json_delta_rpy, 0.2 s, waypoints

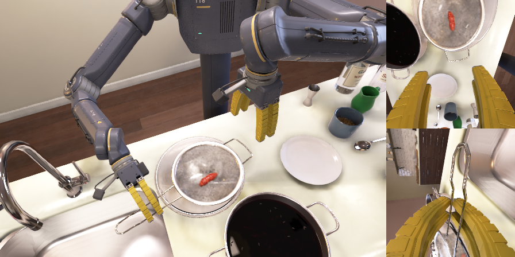R 784 -190 1029, 71 54 -45, -36 -27 -89, 2. L 599 70 1188, 1 0 -100, -86 -51 0, 81. Camera 997 -37 1665, -63 -7 -78, -2 100 -8

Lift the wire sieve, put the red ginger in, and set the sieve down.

{"right": {"position": {"x": -0.5, "y": -1.0, "z": -3.2}, "rotation": {"roll": -0.3, "pitch": -0.1, "yaw": 0.0}, "grip": 0.37}, "left": {"position": {"x": 0.5, "y": -0.7, "z": -0.2}, "rotation": {"roll": 0.2, "pitch": 0.3, "yaw": 0.0}}}
